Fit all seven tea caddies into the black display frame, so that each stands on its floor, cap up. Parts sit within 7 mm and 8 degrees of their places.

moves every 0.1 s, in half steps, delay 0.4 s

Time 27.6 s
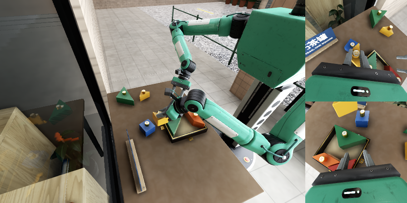C543 R530642408460575446420500560045e547574527 L508628367439573532547501588023e619630319

R428500558500536500500e506496509 L533492560502466500500e454452478
R428500558500536500500e504498507 L535502560500466500500e435420460
R426500561502536500500e500498502 L534516558500464498500e427408470
R433504555502532500500e500500498 L530536546501470498500e440428490
R444508548500528500500e497504495 L522552534502478500500e463454499
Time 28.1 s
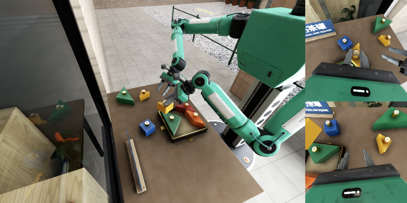C543 R508642425446575463444500583045e551572533 L516624384432573509514500599023e615631328

R459512535500522500500 L517550519502486500500e480472501
R479512517500512502500 L508532506e489482498
R493508506 L504518501e493486496
R499504502 L504506499e492486494
L504500499e493488496
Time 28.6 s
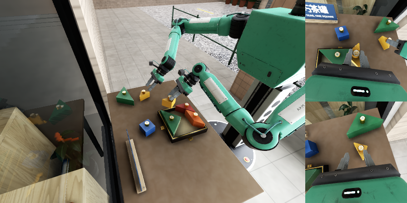C543 R488644441438576482473501596045e552572534 L523632398432572489485500599023e600613322

hold
hold
hold
hold
R503496497 L501498498
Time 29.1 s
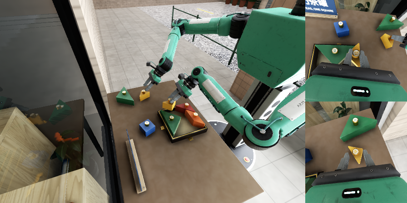C543 R485647444436576486478500598045e551573533 L524637399433573488483500598023e598609321

hold
hold
R501498498
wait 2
R493510496 L501502498e495492497
R484522494 L500508498e494486493
R482528492 L500516498e495486495
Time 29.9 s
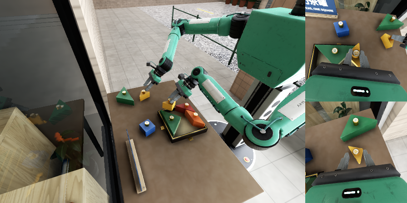C543 R485647443436576486478500598045e551573533 L524637399433573488483500598023e598609321

R486526493 L501522498e495488495
R493518498 L504528499e493486496
R498506500500502500460 L504528499e491480496
R501500498500500500460 L500528500e487474497
R503498497502500500460 L496532501e486476501
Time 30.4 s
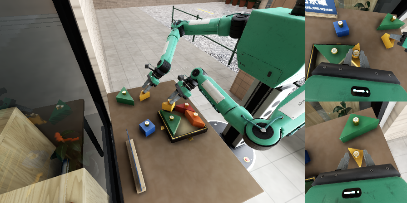C543 R482651442436576486478500598045e550575530 L524640399433573488483500598023e597606320

R502498500502500500475 L494528501e487482505
R502498500500500500500 L496522499e491486504
L500516498e492488502
L502512500e493490504
Le497496503
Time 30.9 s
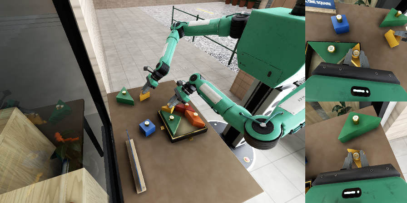C543 R480654442436576486479500598023e549576529 L523649399432573488482500598023e594601319

hold
hold
L502500500500500500515
hold
hold
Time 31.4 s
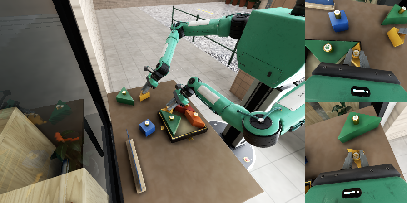C543 R480654442436576486479500598023e549576529 L522653399433573488482500598023e592598320

hold
R505484497 L506484499
R509458494500498500500 L510460498500502502500
R520432481500490500500 L499448486500508502508
R539420464500478500500 L480450468500518500500
